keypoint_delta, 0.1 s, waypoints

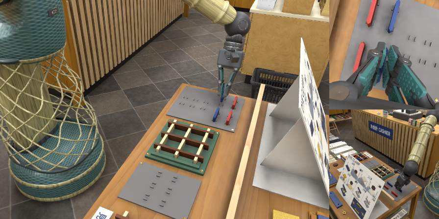R 221 520 844, -13 93 -35, -93 1 38, 7. Camera 575, 1 58 81, 100 -2 0

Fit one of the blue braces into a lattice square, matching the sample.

R490480489494500504506500500
